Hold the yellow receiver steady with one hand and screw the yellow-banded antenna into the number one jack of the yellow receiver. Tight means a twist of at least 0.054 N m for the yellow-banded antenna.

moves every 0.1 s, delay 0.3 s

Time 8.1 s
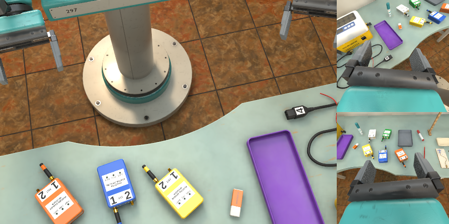C569 R434661328527533410406487468094 L570668350473537411412528538094

hold
R500502499501501501500
R499505497502502502500
R499509493504504503500
R499514489506506505500
R499518487507507507500
R500522486509508508500
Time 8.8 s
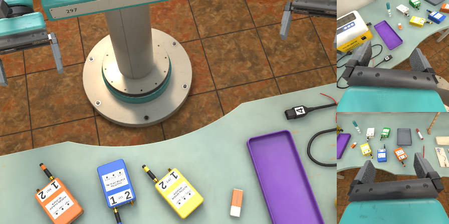C569 R433662327524536410406486469094 L570668350473537411412528538094

R503525486511508508500
R507527487513507508500
R511527488514506507500
R515527489515504507500
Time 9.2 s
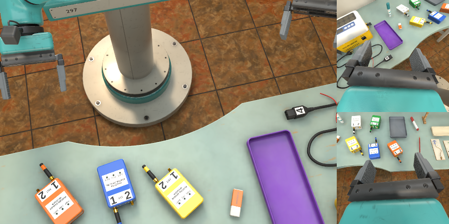C569 R433671321509549413405479478094 L570668350473537411412528538094

R520527490515501506500
R525527490515499505500
R530527489515497504500
R534525488515495503500
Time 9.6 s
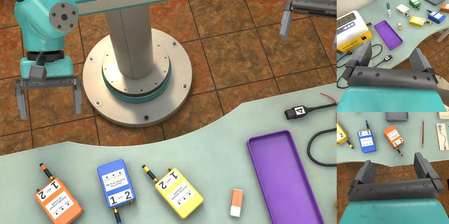C569 R438683316497566425406473480094 L570668350473537411412528538094

R539523487514492502500
R542520486512491500500
R544518483511490498500
R546516480510489496500
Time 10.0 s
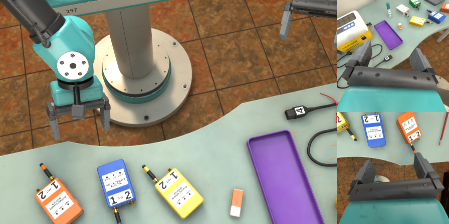C569 R452695311496581442409473469094 L570668350473537411412528538094

R545513478507489494500
R545511476505489493500
R544508473503490492500
R544506470501491491500
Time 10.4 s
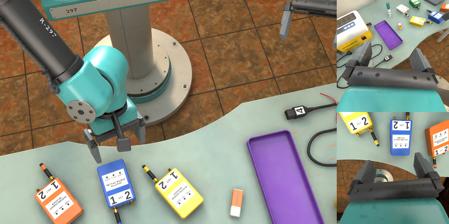C569 R472703303506590456414483452094 L570668350473537411412528538094

R539504471499492491500
R533503474499494492500
R525501479499496494500
R516501486498497496500
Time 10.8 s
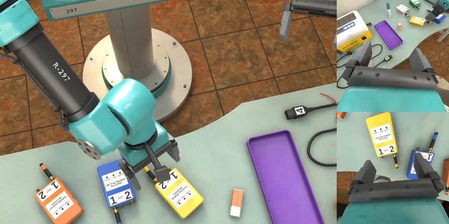C569 R489706292521590462420493441094 L570668350473537411412528538094

R508500492499498497500
R503500497
hold
hold
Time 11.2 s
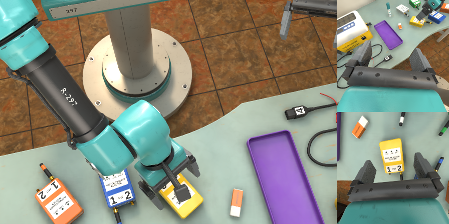C569 R501707282532587462424499435094 L570668350473537411412528538094

R500500500499500500488
R501503500
R502506499
R504510497
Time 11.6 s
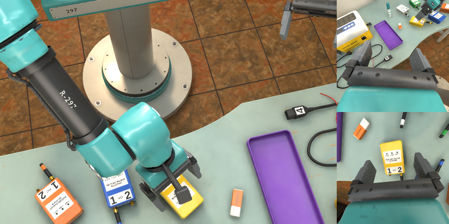C569 R502707282533587462424500435094 L570668350473537411412528538094

R506514496500501500500
R507518495
R507519494
R506518494
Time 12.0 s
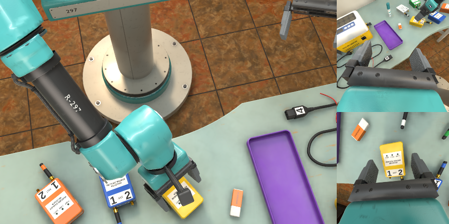C569 R503710281533586462424500435082 L570668350473537411412528538094

R506515493
R505512494
R503509496
R502506498
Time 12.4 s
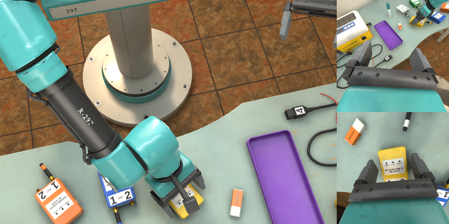C569 R506718278532586462424500435082 L570668350473537411412528538094

R501504498
hold
hold
R500499500500500500460
